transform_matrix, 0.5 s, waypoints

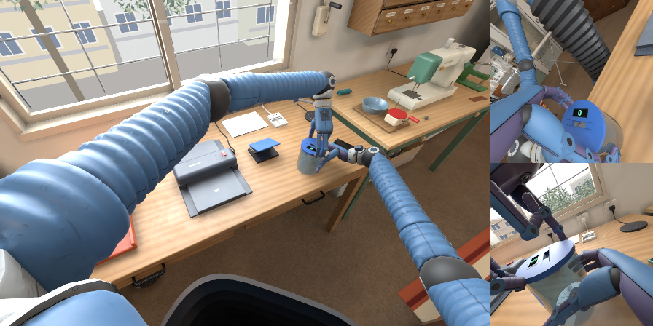R 813 -29 50, -48 79 -37, 85 52 1, 107, tips 15 -22 139, 24 98 142, 6 100 143, -10 98 138. L 816 -25 132, 1 -1 -100, 93 37 0, 96, tips 16 14 142, 24 -97 142, 5 -97 142, -9 -35 58. Camera 75 23 760, 65 22 -73, 31 -95 0
right matrix: -0.199 0.854 -0.482 0.813 0.314 0.521 0.794 -0.029 0.929 0.007 -0.371 0.050; gripper: 0.107; thumb: 0.015 -0.022 0.139; index: 0.024 0.098 0.142; middle: 0.006 0.100 0.143; ring: -0.010 0.098 0.138
left matrix: -0.375 0.927 0.007 0.816 0.927 0.375 -0.011 -0.025 -0.013 0.002 -1.000 0.132; gripper: 0.096; thumb: 0.016 0.014 0.142; index: 0.024 -0.097 0.142; middle: 0.005 -0.097 0.142; ring: -0.009 -0.035 0.058

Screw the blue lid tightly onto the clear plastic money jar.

right matrix: -0.189 0.852 -0.488 0.815 0.321 0.523 0.789 -0.028 0.928 -0.007 -0.372 0.051; gripper: 0.078; thumb: 0.019 0.012 0.144; index: 0.021 0.070 0.140; middle: 0.005 0.081 0.141; ring: -0.010 0.087 0.138
left matrix: 0.160 0.987 0.006 0.815 0.987 -0.160 -0.002 -0.027 -0.001 0.006 -1.000 0.128; gripper: 0.080; thumb: 0.014 -0.018 0.143; index: 0.023 -0.082 0.143; middle: 0.006 -0.082 0.141
